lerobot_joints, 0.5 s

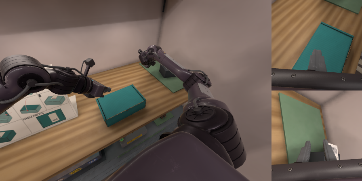R joints 46 65 -30 79 -62 -75 65, 574 -641 108, 29 -81 -51, -21 -58 79, 29. L joints 90 16 -74 99 -63 -3 96, 466 -172 165, 17 -67 -72, -97 -25 0, 0. Torso joints 667. Base. Head -41 45. Camera 117 -56 501, 53 -46 -71, -65 -76 0
{"right_j1.pos": 46.3, "right_j2.pos": 64.7, "right_j3.pos": -30.4, "right_j4.pos": 79.4, "right_j5.pos": -61.7, "right_j6.pos": -75.0, "right_j7.pos": 64.9, "right_grip.pos": 26, "left_j1.pos": 89.9, "left_j2.pos": 16.0, "left_j3.pos": -73.7, "left_j4.pos": 98.7, "left_j5.pos": -62.6, "left_j6.pos": -3.1, "left_j7.pos": 96.3, "left_grip.pos": 0, "t1.pos": 667.3, "forward.pos": 0.0, "left.pos": 0.0, "turn_left.pos": 0.0, "pan.pos": -40.7, "tilt.pos": 45.0}

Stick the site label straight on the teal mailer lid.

{"right_j1.pos": 58.2, "right_j2.pos": 59.0, "right_j3.pos": -48.3, "right_j4.pos": 66.2, "right_j5.pos": -48.1, "right_j6.pos": -89.2, "right_j7.pos": 54.3, "right_grip.pos": 26, "left_j1.pos": 89.9, "left_j2.pos": 16.0, "left_j3.pos": -73.7, "left_j4.pos": 98.7, "left_j5.pos": -62.6, "left_j6.pos": -3.1, "left_j7.pos": 96.3, "left_grip.pos": 0, "t1.pos": 667.3, "forward.pos": 0.0, "left.pos": 0.1, "turn_left.pos": 0.0, "pan.pos": -40.6, "tilt.pos": 45.0}
